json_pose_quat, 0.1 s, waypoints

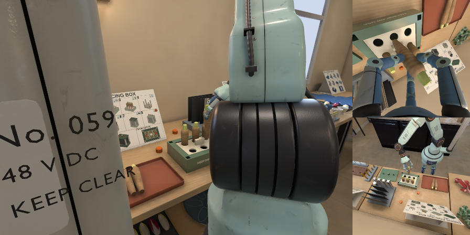R 366 -279 210, 37 41 -83, 57 60 55, 33, tips 0 -25 145, 21 9 146, -23 11 146. Base. Camera -134 198 449, 80 -50 -34, -53 -84 0
{"arm": {"position": [0.366, -0.279, 0.210], "rotation": [0.102, 0.354, 0.889, 0.271], "gripper": 0.033, "thumb": [0.000, -0.025, 0.145], "index": [0.021, 0.009, 0.146], "middle": [-0.023, 0.011, 0.146]}, "base": [0.000, 0.000, 0.000]}

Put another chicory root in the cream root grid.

{"arm": {"position": [0.370, -0.318, 0.195], "rotation": [0.102, 0.309, 0.895, 0.305], "gripper": 0.019, "thumb": [0.000, -0.023, 0.144], "index": [0.011, 0.008, 0.142], "middle": [-0.011, 0.007, 0.141]}}
